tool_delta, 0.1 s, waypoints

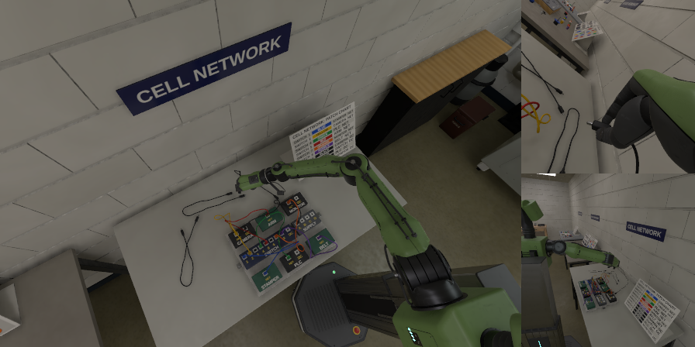R -69 1032 400, -43 90 11, -87 -39 -30, 1, tips 17 34 125, 16 57 126, 7 44 64, -10 42 57. Base. Camera 2116, 2 91 42, 100 -2 0

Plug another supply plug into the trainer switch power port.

R506519500498485489499t500508498i502491497m500501501r500500501 B500500500
